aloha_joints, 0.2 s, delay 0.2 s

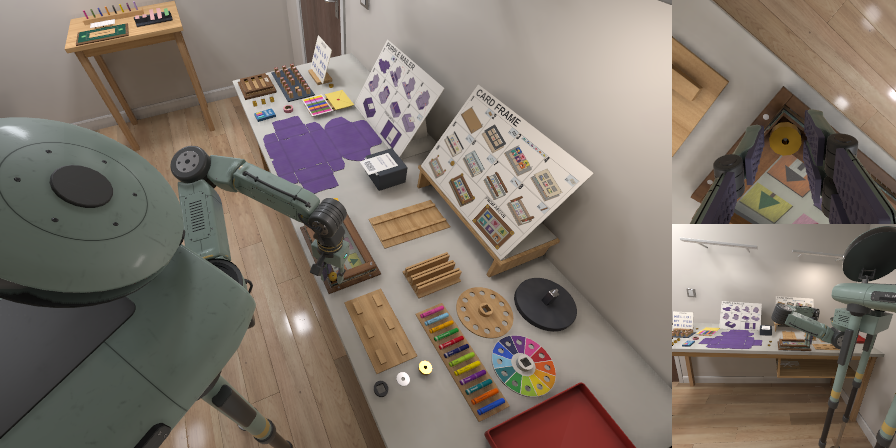R joints -57 107 78 141 -110 -84 -91, 502 -90 60, 0 0 -100, -9 100 0, 32. Torso joints 619. Base. Camera 92 -416 920, 51 38 -77, 55 -83 -4
[-0.988, 1.874, 1.354, 2.469, -1.927, -1.462, -1.588, 0.27, 0.619, 0.000, 0.000, 0.000]

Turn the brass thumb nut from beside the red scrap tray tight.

[-0.984, 1.849, 1.349, 2.468, -1.918, -1.485, -2.314, 0.15, 0.619, 0.000, 0.000, 0.000]
